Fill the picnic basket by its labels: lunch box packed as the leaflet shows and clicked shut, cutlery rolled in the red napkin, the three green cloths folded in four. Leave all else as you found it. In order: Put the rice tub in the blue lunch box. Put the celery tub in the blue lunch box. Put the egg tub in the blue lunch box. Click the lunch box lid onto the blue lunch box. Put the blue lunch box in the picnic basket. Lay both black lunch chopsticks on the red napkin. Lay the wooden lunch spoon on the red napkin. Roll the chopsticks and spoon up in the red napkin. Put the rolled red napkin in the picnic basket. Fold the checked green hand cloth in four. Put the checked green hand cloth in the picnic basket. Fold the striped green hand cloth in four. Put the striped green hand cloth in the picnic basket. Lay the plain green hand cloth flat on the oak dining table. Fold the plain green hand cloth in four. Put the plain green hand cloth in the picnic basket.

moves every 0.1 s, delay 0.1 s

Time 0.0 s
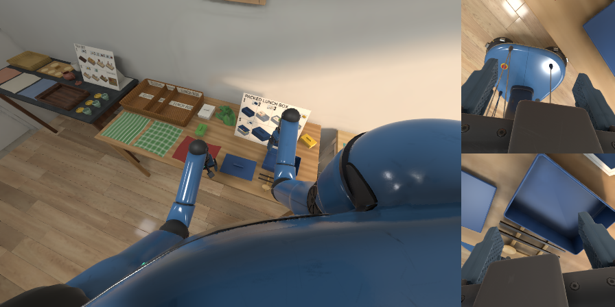C558 R568681374500600500594500535094e554646298 L470689337500600500594500535094e454646260

hold
B501501499
B504504495
B508508490
B511512486
B515515482
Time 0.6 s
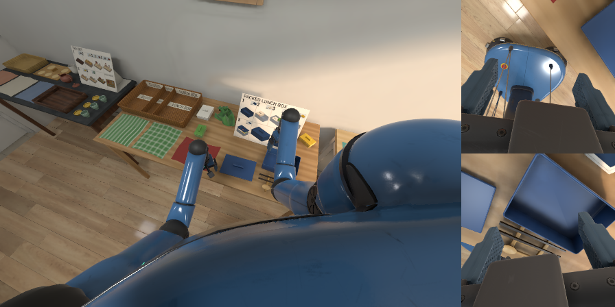C558 R567681374500600500594500535094e554646299 L469689337500600500594500535094e454646260

B519518478
B522522473
B525525469
B528527466
B531529463
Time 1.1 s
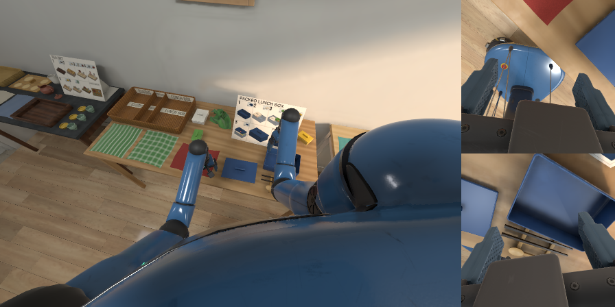C558 R567681374500600500594500535094e554646299 L469689337500600500594500535094e454646260

B533532460
B535533459
B536535456
B538536454
B538536454
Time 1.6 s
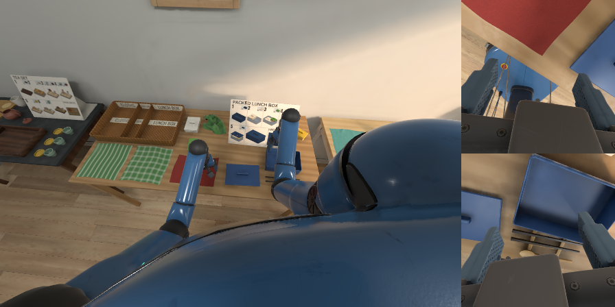C558 R568681374500600500594500535094e556646298 L470689337500600500594500535094e456646258

B539537454
B539537454
B539536454
B537535455
B536535457
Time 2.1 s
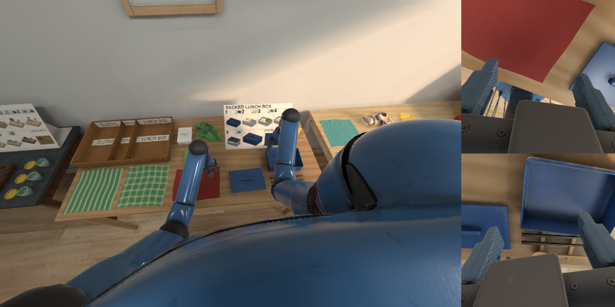C558 R568681374500600500594500535094e556646298 L470689337500600500594500535094e457646258

B534533458
B532531461
B530529464
B528527467
B524524470
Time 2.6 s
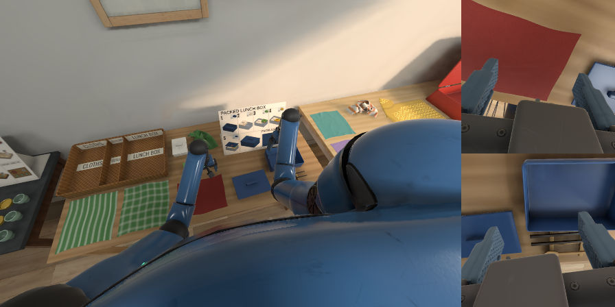C558 R568681374500600500594500535094e556646298 L470689337500600500594500535094e456646258

B521521474
B518517478
B514514482
B510511487
B507507492
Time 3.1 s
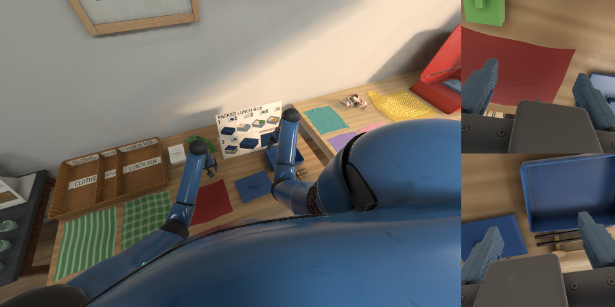C559 R568681373500600500594500535094e555646298 L470689337500600500594500535094e454646259

hold
hold
hold
hold
hold
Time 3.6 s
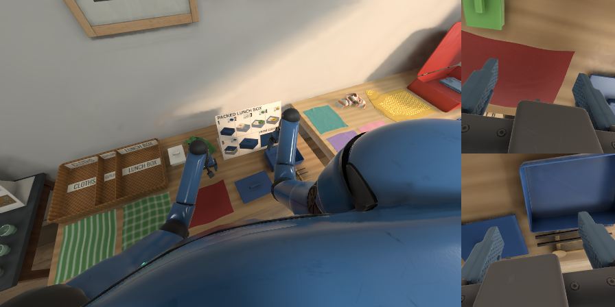C558 R567681374500600500594500535094e554646298 L469689337500600500594500535094e454646260

L499500500
hold
hold
hold
R495498498501500501500 L496498503500503500500
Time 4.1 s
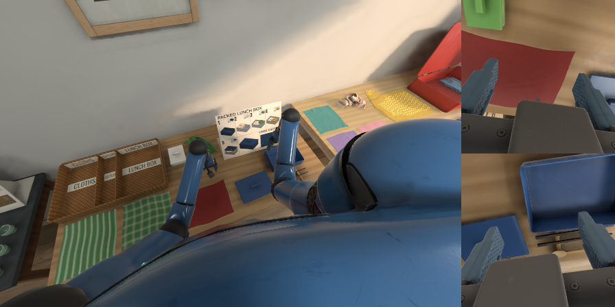C558 R568682374500600500594500535094e554646298 L470689337500600500594500535094e454646260

R488496497502500501495 L492497507500507500495
R484496497502500501500 L489496509500509500500
R483495497502500501492 L487496509500510500492
R482495497503500502500 L486495510500511500500
R480495496503500502496 L486495511500512500496
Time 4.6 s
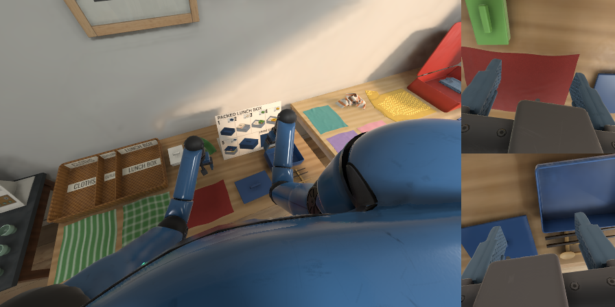C558 R559679372498600504594501535086e552647295 L464687342500600500598500519086e453644264

R478494496503500502500 L485494512500513500500
R477494496503500502496 L484493514500513500496
R476493495503500502500 L482494514500514500500
R475492495504500503496 L481494515500515500496
R473493495504499503500 L481493515500516500500
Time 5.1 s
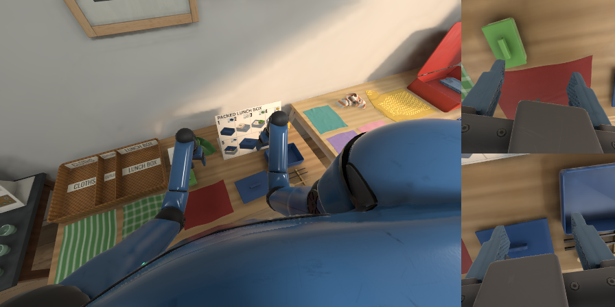C558 R546676370494599511594502535074e549649290 L454684349501600500600499492074e450641271

R472493495504499503495 L481492516501516501495
R472492495504500503500 L480493516501516501500
R472492494504500503495 L479493517500517500495
R471492494504500503500 L480492517500517500500
R470492495504500503496 L480492517500517500496
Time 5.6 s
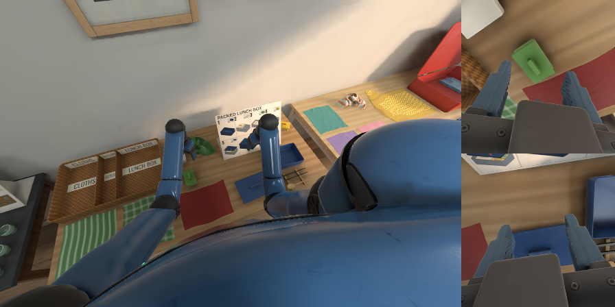C558 R532672367489598518593504536064e546650286 L444680358500600500593500463064e446637278

R471492495504500503500 L479492517500517500500
R471492494504500503495 L479492517500517500495
R472492494504500503500 L480493516501517500500
R473492495504500503496 L480493516501517500496
R473492495504500502500 L481493515500516500500
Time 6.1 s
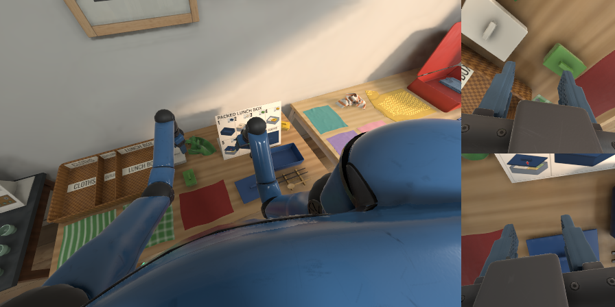C558 R516667364484595526593505536051e544651282 L432676367501600500576500435051e441629287

R474492495504500502497 L482493515500515501497
R475493495504499503500 L482493514500514501500
R477493495503499503496 L483493514501514500496
R479493496503500502500 L485494513501513500500
R479494496503500502500 L485494512500512500500
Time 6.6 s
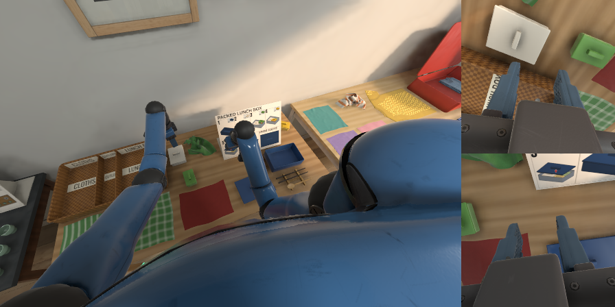C558 R502663361480593532593507537044e542651280 L422673375500600500554500416044e436620296

R481495496503500502500 L486495511500511500500
R483495497503500502495 L488495510500510500495
R485495497 L489496508500509500500
R487496497502500501500 L491496508501508500500
R493498498 L495497505
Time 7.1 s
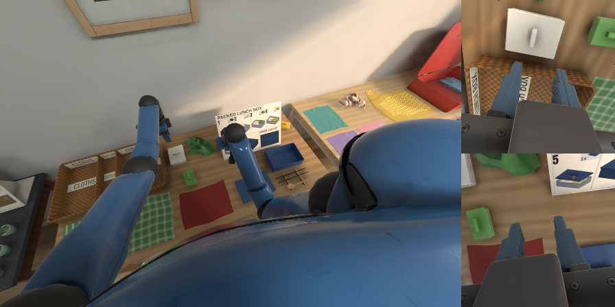C558 R492661359478590537592507537039e539651280 L415670381500600500536499407039e432610302

R498499499
hold
L501500499
hold
hold
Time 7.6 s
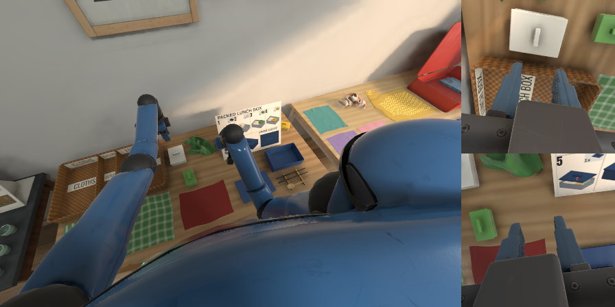C558 R491660359478590538592507538039e539651280 L414670381500600500534500406039e431608303

R500503500e500504500 L500503500e500502501
R500509500e500510500 L500509500e500508501
R500515500e500516500 L500515500e500516500
R500521500e501520499 L500520500e500519500
R500525500e502521497 L500525500e500519501
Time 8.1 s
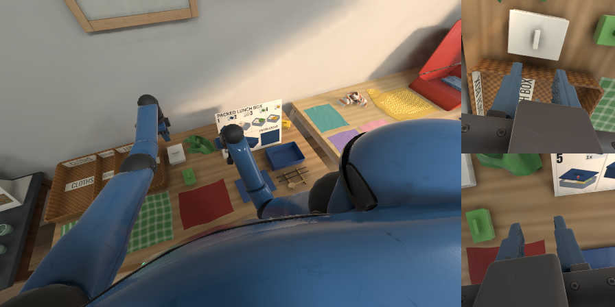C558 R491661359478590538592507538039e539650280 L414670382500600500534500406039e431607303

R500523500e501520498 L500523500e500519501
R500519499e501520499 L500519500e500519500
R500518499e500519500 L500519500e500519500
R500519500e500520500 L500520499e500519500
R500518500e500519500 L500518500e500520500
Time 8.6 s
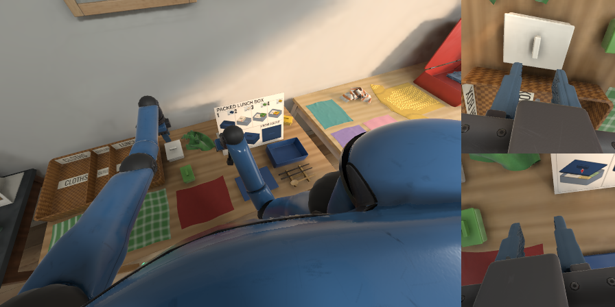C558 R491662359478590538592507538039e540651279 L414672382500600500534500406039e431608303

R500518500e500520500 L500518500e500520500
R500520500e500520500 L500520500e500520500
R500520500e500520500 L500519500e500520500
R500519500e500520500 L500518500e500520500
R500519500e500520500 L500519500e500520500
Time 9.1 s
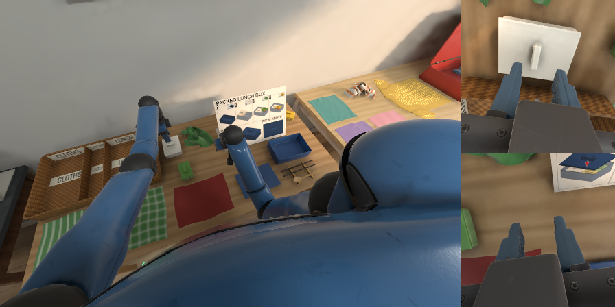C558 R491662359478590538592507538039e540650279 L414671382500600500534500406039e431607303

R500519499e500520500 L500520499e500520500
R500517499e500520501 L500517499e501520500
R500512500e498518503 L500511500e501519500
Re499510503 L500505500e501511500
hold
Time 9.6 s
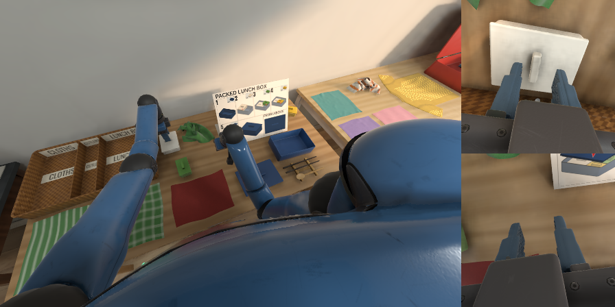C558 R491660359478590538592507538039e539650280 L414670381500600500534500406039e431607303

hold
R501501499
hold
hold
L500503500
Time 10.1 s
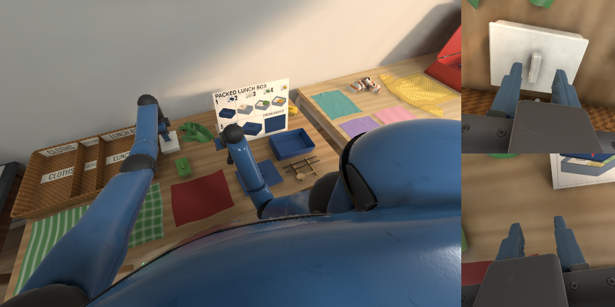C558 R491660359478590538592507538039e539651280 L414670381500600500534500406039e431608303

L500506500
L499509501
L498510501
L498511501
L498512501
